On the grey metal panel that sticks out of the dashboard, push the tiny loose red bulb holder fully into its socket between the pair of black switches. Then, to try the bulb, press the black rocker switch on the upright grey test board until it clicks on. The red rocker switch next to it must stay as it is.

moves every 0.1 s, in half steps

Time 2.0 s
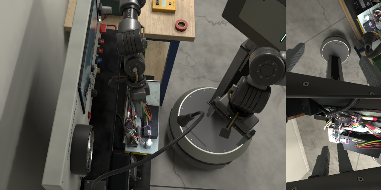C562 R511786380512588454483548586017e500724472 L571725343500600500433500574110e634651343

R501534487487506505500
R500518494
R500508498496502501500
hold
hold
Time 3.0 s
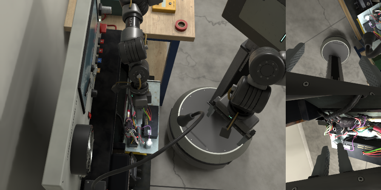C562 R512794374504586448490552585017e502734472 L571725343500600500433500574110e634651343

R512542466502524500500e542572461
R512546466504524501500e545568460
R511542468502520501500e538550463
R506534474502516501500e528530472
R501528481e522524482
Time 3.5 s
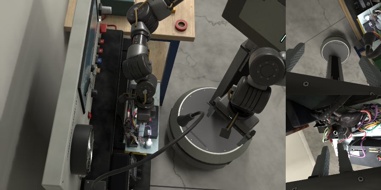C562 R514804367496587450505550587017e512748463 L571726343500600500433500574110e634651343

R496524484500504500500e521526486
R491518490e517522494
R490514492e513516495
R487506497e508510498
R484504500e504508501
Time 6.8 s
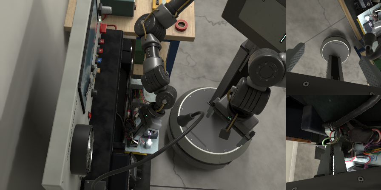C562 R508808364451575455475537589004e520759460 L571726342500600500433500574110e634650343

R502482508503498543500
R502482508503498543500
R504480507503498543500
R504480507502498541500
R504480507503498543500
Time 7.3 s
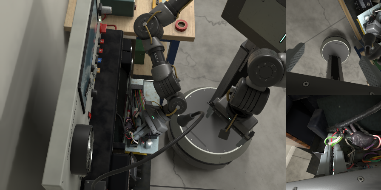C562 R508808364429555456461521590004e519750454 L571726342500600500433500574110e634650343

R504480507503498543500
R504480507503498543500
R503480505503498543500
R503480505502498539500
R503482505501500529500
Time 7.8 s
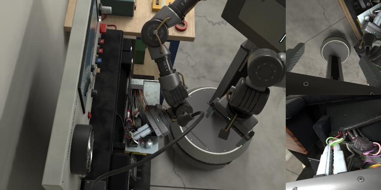C562 R507807364416531455454504589005e524745443 L571726342500600500433500574110e634650343

R503486505499500519500
hold
R505486505498500509500
hold
hold
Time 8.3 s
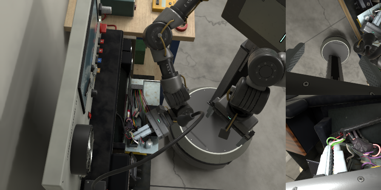C562 R507807364414526455454500589005e526745441 L571726342500600500433500574110e634650343

hold
R508482506
R508480508
R510474506
R510470506
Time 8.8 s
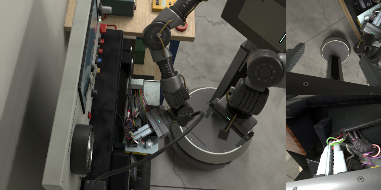C562 R507807364415527455454500589005e525745442 L570726342500600500433500574110e634651343

R510468508
R510468508
hold
R510470506
hold
hold
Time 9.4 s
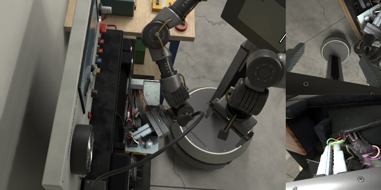C562 R507806364415528455453500588005e524744443 L570726342500600500433500574110e634650343

R508480506489506499500
R508488506484510487500
R506490507482514480500
R506490507484514477500
R505490505485514475500
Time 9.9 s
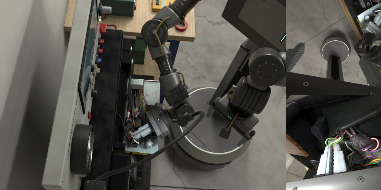C562 R508807365416537460463516592005e523748446 L571726343500600500433500574110e634650343

R505492505485514473500
R503492505485514473500
R503492505485514473500
R503492505484514471500e500526523
R505494505484514471500
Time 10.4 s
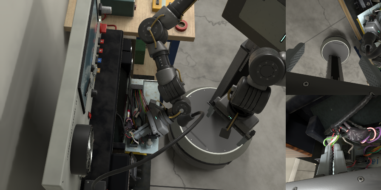C562 R508807365423552464479533592005e523755453 L571726343500600500433500574110e634651343

R503496503484514471500
R503498503484514471500
R505496503485512473500
R505498503487512474500
R503498503490510478500
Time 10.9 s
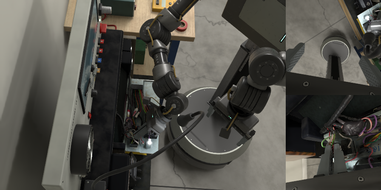C562 R509807365435567465501547588005e526764458 L571726343500600500433500574110e634651343

R503498503492508484510
R502496501496504491509
hold
hold
hold
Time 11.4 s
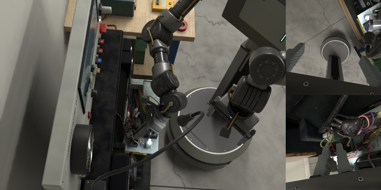C562 R509807365438570465506549587014e528767459 L571725343500600500433500574110e634651343

R500500500
hold
hold
hold
R500500500504496509500
R500502498511494518500
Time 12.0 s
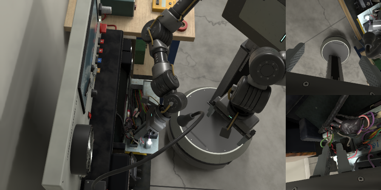C562 R509807365437569465504549587014e527766459 L571725343500600500433500574110e634651343

R498504499513492519500
R498506499512492515500
R498506499509494510500
R500504500504496507500
R500502500
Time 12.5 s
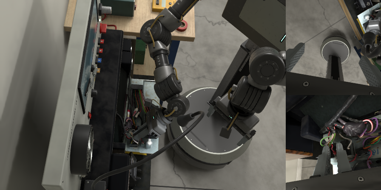C562 R509808365430563467494541591014e526762456 L571725343500600500433500574110e634650343

hold
hold
hold
R500500500500500500486
hold
hold
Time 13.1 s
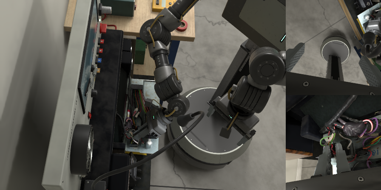C562 R509808365430563466493541591005e525761455 L571725343500600500433500574110e634651343

hold
hold
hold
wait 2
R500498502503500503500
R503496503505496513500
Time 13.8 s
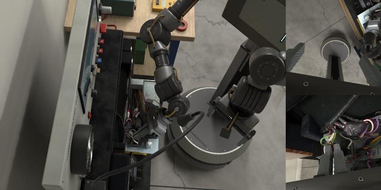C562 R509808365429562466492540591004e525761455 L571726343500600500433500574110e634650343

R505494503509490520500
R505492503511488528500
R504492501514486530500
R504492499512486530500
R501492498512486530500
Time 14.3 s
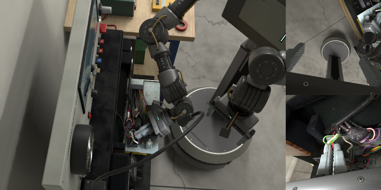C562 R509807365419547464473526593004e523754451 L571725343500600500433500574110e634650343

R500492498512486530500
R500492498512486530500
R498492500512486530500
R496492501511488528500
R496494499510490524500
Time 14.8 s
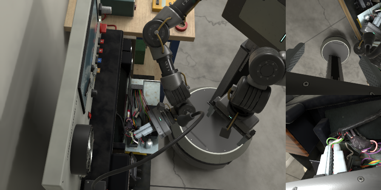C562 R508805365414530458458508590004e524747444 L571725343500600500433500574110e634650343

R496496499509492518500
R494500500506494515500
R496500499502496510500
R498500499
hold
hold
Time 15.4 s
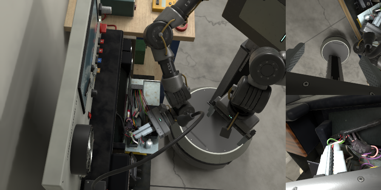C562 R508805365414523455454500589004e525744441 L571725343500600500433500574110e634650343

R496502499
R495504497
R495506497
R498508499
R498510500
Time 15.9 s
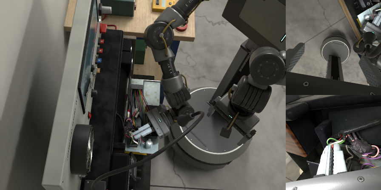C562 R507806365414523455454500589004e526744441 L572725343500600500433500574110e634650343

R498510500
R498512500
R498514499
hold
hold
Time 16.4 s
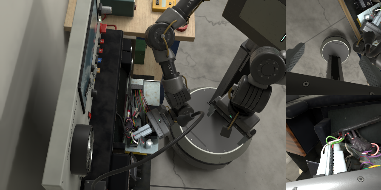C562 R507807365413522455454500589005e527745440 L572725343500600500433500574110e634650343

hold
hold
R498512499
R500516498
R500520498
R500524498
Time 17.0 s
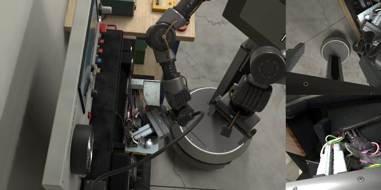C562 R507808365413522455454500589005e527745440 L572725343500600500433500574110e634651343

R500524498
R500524498
R500528498
R500530498
R500532498
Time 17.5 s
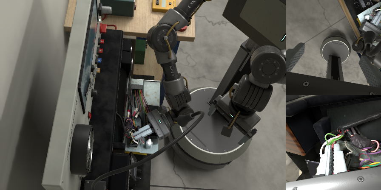C562 R507809365413520455455501589005e529746439 L572725344500600500433500574110e634651343

R500534498
R500536498
R498534499
hold
hold
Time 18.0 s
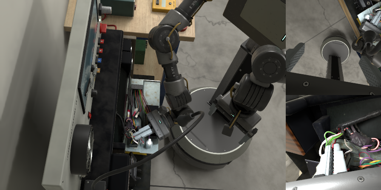C562 R508810365413519455455501589005e530747439 L573725344500600500433500574110e634650343

hold
R500518498503498495500
R500502500500500498510
R500500500500500500509
R500498500
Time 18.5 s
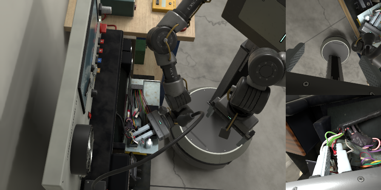C562 R508810365412518455455501589014e529747439 L571726343500600500433500574110e634651343

hold
hold
hold
hold
hold
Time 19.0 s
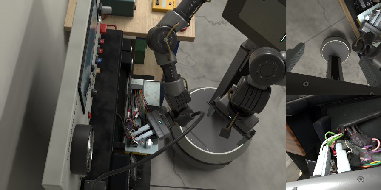C562 R508809365413519455454501589013e529746439 L571725343500600500433500574110e634650343

hold
hold
R510496508
R519490512
R524486514
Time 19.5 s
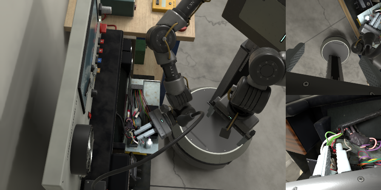C562 R509809366413519455454501589013e528746440 L571725343500600500433500574110e634650343

R522480515
R517468516
R507454519501500498500
R501448529506498490500
R495448538510496483497
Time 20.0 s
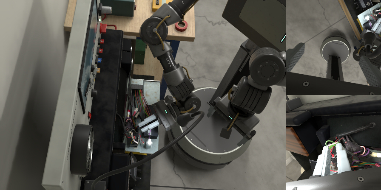C562 R513800371413522455454501589014e521744446 L572725343500600500433500574110e634650343

R485450531512496481500
R472452513510496481500
R459452486508496483500
R451452463509494487489
R446454452508496490500
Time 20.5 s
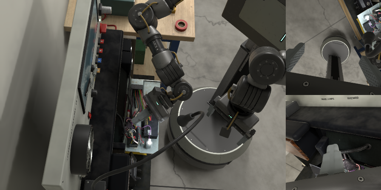C562 R504786370421541455450500587000e512746460 L571725343500600500433500574110e634650343

R444456448507496488500e504500493
R443460446507496488500e507492480
R443468446507496488500e509482471
R442476442507496488500e511472462
R442482441507496488500
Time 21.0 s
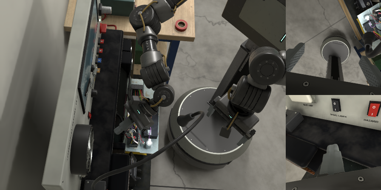C562 R489778356427552455448500585000e514743455 L571725343500600500433500574110e634650343

R443486446505496488500
R443488455504498491500
R444492475
R448494489501500498500
R457498501
